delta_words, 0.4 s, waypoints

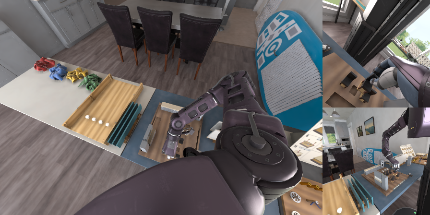R 52 612 99, -2 100 -6, -31 -6 -95, 1, tips 13 33 104, 20 47 105, 6 46 105, -9 35 47, -18 35 43. Base. Head -25 58. Camera 748, 0 85 53, 100 0 0

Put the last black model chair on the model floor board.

R right 1 down 45 near 2 ccw 1 close 1t501511496i499494498m499493497r500500500l500500500 B500500500 E501500
